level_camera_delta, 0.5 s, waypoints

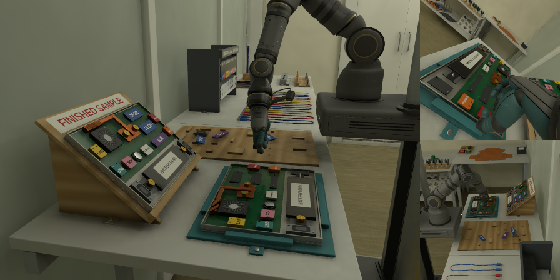R 134 297 849, 10 99 -1, -33 2 -94, 17, tips 14 19 90, 14 60 92, 5 37 62. Base. Camera 1124, 0 30 95, 100 1 0

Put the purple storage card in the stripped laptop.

R418468613516580490501t500500500i500500500m500500500 B500500500
